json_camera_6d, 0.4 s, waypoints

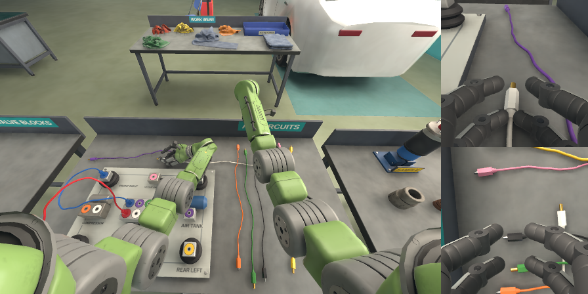R 193 -58 787, 37 62 69, -12 77 -62, 19, tips 18 -18 147, 18 18 147, -18 18 146, -18 -18 147. L -293 52 838, -92 19 35, 7 -78 62, 19, tips 18 17 147, 18 -18 147, -18 -13 147, -18 7 145. Base. Camera 713, 0 -63 -78
{"right": {"position": [0.193, -0.058, 0.787], "rotation": [0.922, -0.146, -0.360, -0.121, 0.773, -0.623], "gripper": 0.019, "thumb": [0.018, -0.018, 0.147], "index": [0.018, 0.018, 0.147], "middle": [-0.018, 0.018, 0.146], "ring": [-0.018, -0.018, 0.147]}, "left": {"position": [-0.293, 0.052, 0.838], "rotation": [-0.388, -0.596, -0.703, 0.074, -0.780, 0.621], "gripper": 0.019, "thumb": [0.018, 0.017, 0.147], "index": [0.018, -0.018, 0.147], "middle": [-0.018, -0.013, 0.147], "ring": [-0.018, 0.007, 0.145]}, "base": [0.000, 0.000, 0.000]}

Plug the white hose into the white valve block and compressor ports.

{"right": {"position": [0.204, -0.020, 0.791], "rotation": [0.824, -0.306, -0.476, -0.074, 0.776, -0.627], "gripper": 0.020, "thumb": [0.018, -0.018, 0.146], "index": [0.018, 0.018, 0.147], "middle": [-0.018, 0.018, 0.147], "ring": [-0.018, -0.018, 0.147]}, "left": {"position": [-0.278, 0.038, 0.817], "rotation": [-0.540, -0.539, -0.647, 0.040, -0.784, 0.620], "gripper": 0.019, "thumb": [0.018, 0.018, 0.147], "index": [0.018, -0.018, 0.147], "middle": [-0.018, 0.002, 0.141], "ring": [-0.018, -0.007, 0.137]}, "base": [0.000, 0.000, 0.000]}
